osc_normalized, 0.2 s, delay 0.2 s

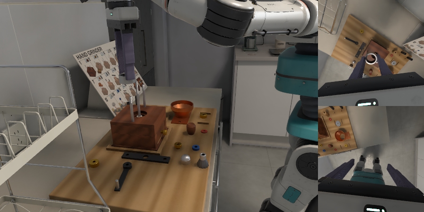R 305 6 347, 0 0 -100, 0 -100 0, 128. L 426 521 247, 0 1 -100, 87 -49 0, 44. Base. Camera -36 998 415, 56 -74 -38, -81 -58 -5

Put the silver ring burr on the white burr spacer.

[0.000, 0.000, 0.000, 0.000, 0.000, 0.000, -1.00, 0.008, -0.051, -0.155, 0.000, 0.000, 0.000, 0.46, 0.000, 0.000, 0.000]
